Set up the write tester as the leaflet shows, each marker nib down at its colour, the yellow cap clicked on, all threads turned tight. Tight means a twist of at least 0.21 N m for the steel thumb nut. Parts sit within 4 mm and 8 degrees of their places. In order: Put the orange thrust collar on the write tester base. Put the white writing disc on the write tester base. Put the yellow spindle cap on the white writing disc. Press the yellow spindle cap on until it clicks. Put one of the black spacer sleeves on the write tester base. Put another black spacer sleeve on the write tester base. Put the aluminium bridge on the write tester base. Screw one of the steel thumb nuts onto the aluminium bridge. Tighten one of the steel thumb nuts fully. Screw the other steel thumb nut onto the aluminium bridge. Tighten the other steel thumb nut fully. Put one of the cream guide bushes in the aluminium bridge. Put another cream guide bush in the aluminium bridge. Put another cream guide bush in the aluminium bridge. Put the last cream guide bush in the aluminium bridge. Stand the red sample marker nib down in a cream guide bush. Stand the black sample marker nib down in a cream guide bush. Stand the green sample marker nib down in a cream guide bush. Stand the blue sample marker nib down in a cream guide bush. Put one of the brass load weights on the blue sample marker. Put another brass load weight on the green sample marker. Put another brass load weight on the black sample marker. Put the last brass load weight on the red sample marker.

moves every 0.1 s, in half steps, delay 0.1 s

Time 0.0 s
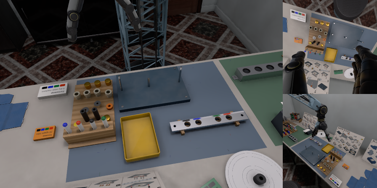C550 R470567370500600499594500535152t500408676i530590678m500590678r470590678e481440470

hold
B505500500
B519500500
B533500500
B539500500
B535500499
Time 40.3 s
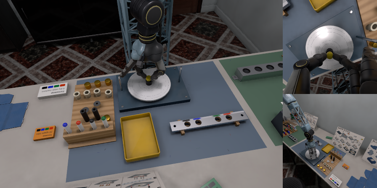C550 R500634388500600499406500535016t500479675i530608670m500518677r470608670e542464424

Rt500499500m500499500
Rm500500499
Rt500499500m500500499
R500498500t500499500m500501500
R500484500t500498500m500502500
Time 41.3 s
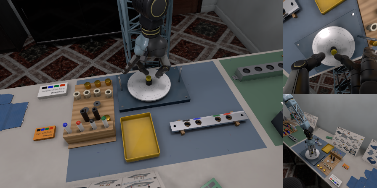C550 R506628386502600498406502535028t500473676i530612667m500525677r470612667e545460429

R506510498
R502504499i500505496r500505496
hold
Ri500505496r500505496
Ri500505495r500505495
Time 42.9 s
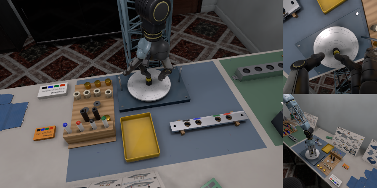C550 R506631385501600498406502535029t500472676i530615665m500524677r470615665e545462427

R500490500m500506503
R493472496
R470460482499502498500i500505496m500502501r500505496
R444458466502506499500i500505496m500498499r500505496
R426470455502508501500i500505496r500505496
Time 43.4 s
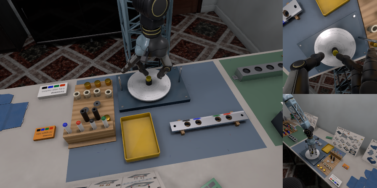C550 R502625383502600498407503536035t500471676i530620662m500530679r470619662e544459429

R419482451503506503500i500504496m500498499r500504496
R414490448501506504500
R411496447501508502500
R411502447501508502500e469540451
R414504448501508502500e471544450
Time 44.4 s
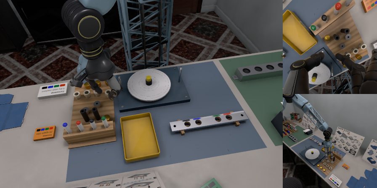C550 R456624354498600502413498549033t500471676i530624657m500528678r470624657e526481405

R455526474499504502500
R475524487
R492518494
R500510500
hold
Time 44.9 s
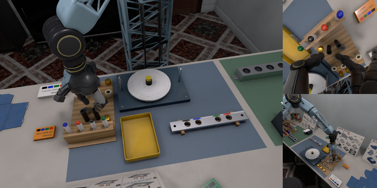C550 R448630349497600502414497551033t500471676i530624657m500528678r470624657e521487400

hold
hold
hold
R500520500
R500538500
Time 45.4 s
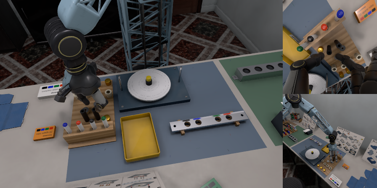C550 R448632349497600501414497551033t500471676i530624657m500528678r470624657e521488400

R502540499
R502530499
R500516500
hold
hold
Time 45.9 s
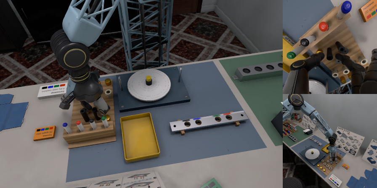C550 R448638349497600501414497551033t500471676i530624657m500528678r470624657e520492398

R501498502
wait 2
Rt500503500m500496500
Rt500506500m500493500
Rt500509500m500495500
Rt500504500m500494500
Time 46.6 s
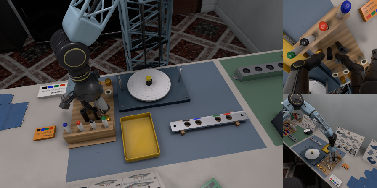C550 R448638349497600501414497551025t500474676i530624657m500523678r470624657e520491398

Rt500504500m500495500
Rt500501500m500497499
Rt500505499i500497503m500493497r500497503
R500496500t500508497i500493506m500489495r500493506
R500482500t500509497i500493506m500488496r500493506
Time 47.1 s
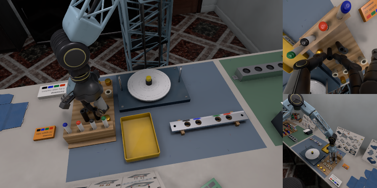C550 R448638349497600501414497551016t500479676i530623658m500518677r470623658e520491398

R502464501i500492506r500492506e515484510
R512458507i500492506r500492506
R531462514500496500500i500492506r500492506
R554462526502494499500i500492505r500492505
R575460536502492499500i500492505r500492505
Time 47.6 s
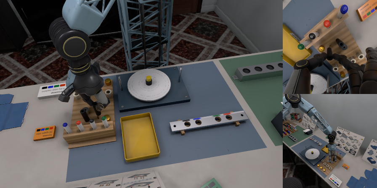C550 R453629351497600501413497550014t500480675i530611668m500518678r470611668e526483404

R588462543501490502500i500492505r500492505
R590466544501488502500i500492505r500492505
R591468546502488499500
R593470546502490499500
R592472544502490499500e557458560
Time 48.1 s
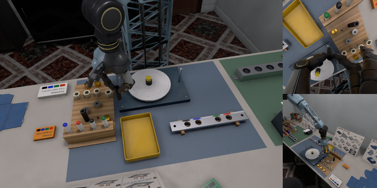C550 R476620364496600500409497541014t500480675i530600675m500518678r470600675e541467419

R595474545502488499500e556462561
R593474545502488499500e550462564
R593476546502490499500
R593478546502490499500
R592478544502488499500
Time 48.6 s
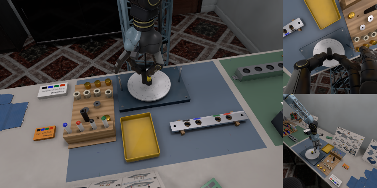C550 R502613377496600500405496532014t500480675i530599675m500518678r470599675e554457438

R593480545500488500500
R593484546500490500500
R588486543502490499500
R580492537502490499500
R563500529502492499500
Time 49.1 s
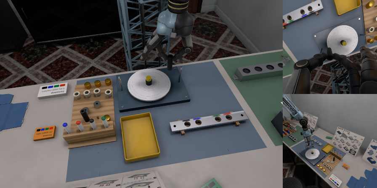C550 R526608389496600500402496522014t500480675i530599675m500518678r470599675e562449456

R546508522502494499500
R524516512
R506518505
R500512500
hold
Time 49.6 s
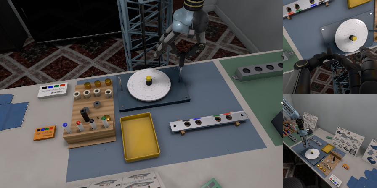C550 R534611393496600500402496518014t500480675i530599675m500518678r470599675e565450457

hold
hold
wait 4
R501502502
R502504501
R502506501
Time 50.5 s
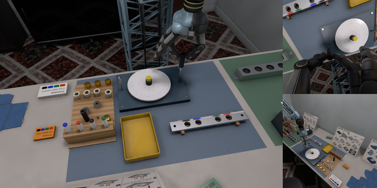C550 R535612393496600500402496518014t500480675i530599675m500518678r470599675e565450457

R500508500
R500510500
R500510500
R500510500e506506492
R498508501e506506492
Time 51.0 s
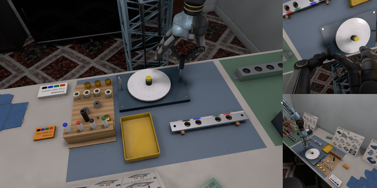C550 R535614393496600501402496518014t500480675i530599675m500518678r470599675e566452454

R500508500e502506491
R500508500e500504492
R498508501e500506492
R500510500e500506492
R500510500e500506492
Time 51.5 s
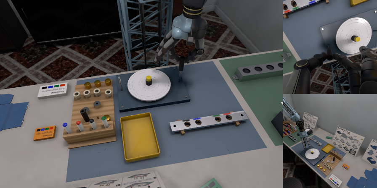C550 R535617393496600500402496518014t500480675i530599675m500518678r470599675e566453452

R500506500e500504494
Re499502498
hold
hold
R500500500
R500510500
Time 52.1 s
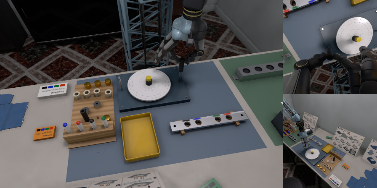C550 R535618393496600500402496518014t500480675i530599675m500518678r470599675e566454452

R500526500
R500540500
R500546500
R498546501
R500546500
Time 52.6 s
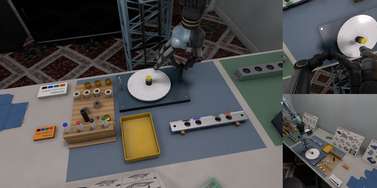C550 R535628393496600501402496518014t500480675i530599675m500518678r470599675e566459443

R500540500
R500530500
R498518501
hold
R500500500
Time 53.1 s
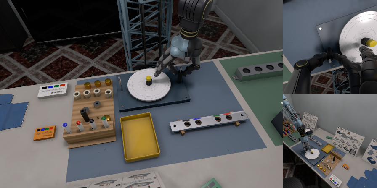C550 R535635393496600501402496519014t500480675i530599675m500518678r470599675e565463437

hold
hold
Rt500504499m500495499
R500500500500498500500t500501500m500499500
Rt500499500m500501500
hold
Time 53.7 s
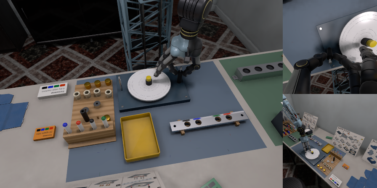C550 R535635393496600500402496518017t500479675i530599675m500519678r470599675e565463437

Rt500499500m500501500
R500498500t500498500
R500478500502502499500t500495500i500502499m500505500r500502499
R498456501t500492500i500513492m500507500r500513492
R496446499500500500500t500494500i500519488r500515491
R488448495i500518487r500514490
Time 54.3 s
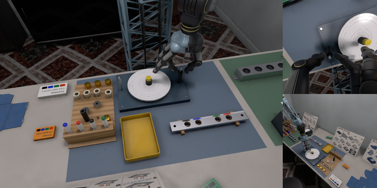C550 R534627393496600501402496518030t500472676i530610668m500525678r470609669e565459443

R461454482500500500500i500511491r500511492
R435462469i500508493e474490495
R413474461r500507495e467500474
R408482456r500505496
R404488458i500502499r500505495
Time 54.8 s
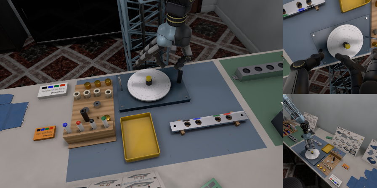C550 R517618385496600501402496518032t500471676i530623658m500527678r470620661e557456441

R401492456
R402496458r500503497
R404498458
R403498456
R403500456
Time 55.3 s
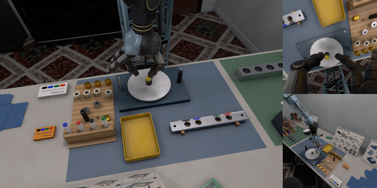C550 R490617372496600501402496518032t500471676i530625657m500527678r470624657e544461428

R404504458e452530452
R404506458
R403508456
R401510456498502501500
R404514458
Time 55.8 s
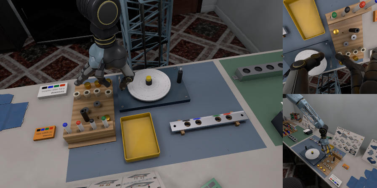C550 R464619360496600501402496519033t500471676i530625657m500527678r470625657e529470414

R406516459
R409520460
R414526463e444550460
R430532469e452548466
R450536477e461540474
